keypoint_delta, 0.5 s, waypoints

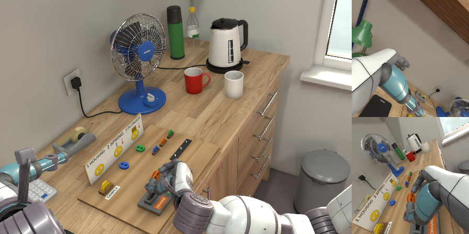R -124 797 773, -75 45 49, 54 0 84, 16, tips 24 32 133, 26 83 135, 9 54 86. L -305 416 460, 4 37 93, 100 -1 -4, 119, tips 21 13 152, 30 -130 154, 6 -130 154. Camera 873, -5 60 80, 100 8 0

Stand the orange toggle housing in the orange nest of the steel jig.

R491509473502501504497501497t500500500i500498500m500500500 L500500500
